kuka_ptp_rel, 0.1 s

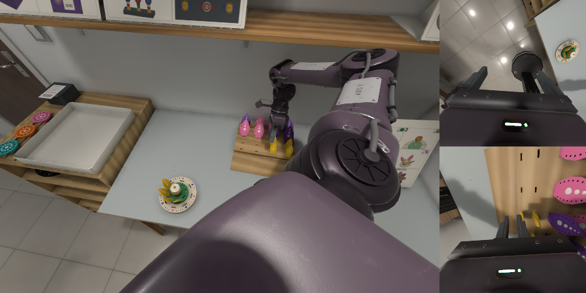R joints 98 84 -128 69 -81 27 36, 283 -563 117, -22 34 -92, 52 -75 -40, 16. L joints -19 137 34 112 -76 43 140, 428 277 422, 0 0 -100, 0 -100 0, 110. Torso joints 813. Base. Head -45 54. Camera 107 -54 715, 42 -42 -81, -71 -71 0

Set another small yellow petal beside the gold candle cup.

R: PTP_REL {A1 -1.38, A2 -1.35, A3 -0.63, A4 -3.18, A5 0.45, A6 1.86, A7 -1.98}
